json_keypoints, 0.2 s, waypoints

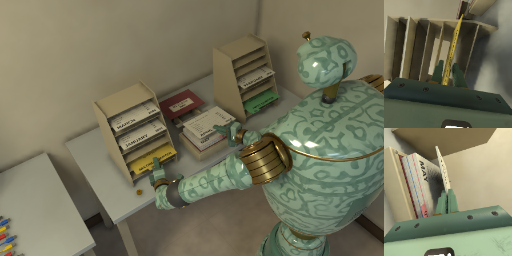R 553 6 916, 93 35 -12, 12 1 99, 3. L 582 323 874, 94 -34 1, 0 -1 -100, 22. Base. Camera -390 722 2041, 62 -38 -69, -57 -82 -6
{"right": {"points": [441.3, -35.6, 929.4, 551.4, 6.3, 903.9, 554.2, 6.6, 927.2]}, "left": {"points": [468.8, 364.0, 873.4, 581.8, 323.1, 853.2, 581.6, 323.6, 895.4]}, "base": [0.0, 0.0, 0.000]}

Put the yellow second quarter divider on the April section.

{"right": {"points": [441.7, -36.2, 924.0, 552.0, 6.6, 901.2, 554.2, 6.8, 921.3]}, "left": {"points": [468.5, 363.7, 873.2, 581.6, 323.2, 852.8, 581.5, 323.7, 895.0]}, "base": [0.2, 0.4, -0.001]}
